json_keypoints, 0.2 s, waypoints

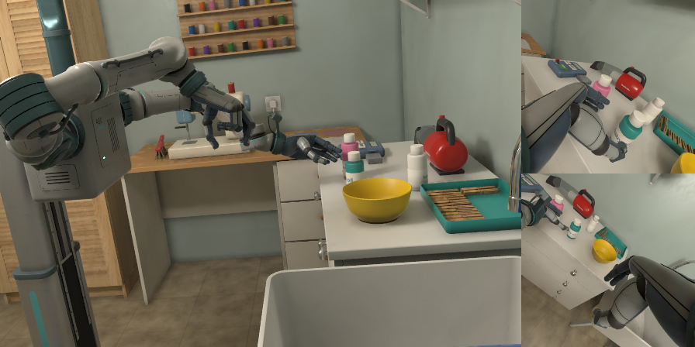R 466 -125 1083, 1 0 -100, 100 9 1, 54, tips 15 13 122, 23 82 123, 6 82 123, -9 31 78, -19 32 71. L 683 156 957, 79 -40 -46, -46 -89 -1, 76, tips 15 -2 122, 21 -93 122, 4 -93 123, -12 -94 120, -28 -93 103. Camera 678 -1226 1317, -13 95 -27, 99 11 -11
{"right": {"points": [465.6, -125.6, 1202.8, 429.3, -128.6, 1082.5, 503.5, -121.9, 1083.0], "thumb": [15.1, 12.7, 122.0], "index": [23.3, 82.1, 122.8], "middle": [6.4, 82.3, 122.9], "ring": [-8.6, 30.9, 78.3], "little": [-18.7, 31.9, 70.6]}, "left": {"points": [588.4, 204.3, 1012.4, 661.3, 113.3, 956.6, 705.4, 198.5, 957.8], "thumb": [15.1, -1.9, 122.3], "index": [21.2, -92.8, 122.1], "middle": [4.0, -93.0, 122.8], "ring": [-12.4, -93.8, 119.8], "little": [-28.4, -93.2, 102.7]}}

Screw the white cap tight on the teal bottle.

{"right": {"points": [466.6, -126.6, 1202.9, 430.6, -128.8, 1082.5, 504.9, -122.4, 1083.3], "thumb": [15.1, 12.8, 121.5], "index": [23.4, 83.0, 122.7], "middle": [6.5, 82.2, 123.0], "ring": [-8.7, 30.8, 78.1], "little": [-17.8, 32.2, 70.8]}, "left": {"points": [631.2, 182.8, 989.1, 704.1, 91.8, 933.3, 748.2, 176.9, 934.5], "thumb": [15.2, -1.6, 122.3], "index": [21.2, -93.1, 122.0], "middle": [4.1, -92.5, 122.8], "ring": [-12.5, -94.3, 119.8], "little": [-28.4, -93.3, 103.1]}}
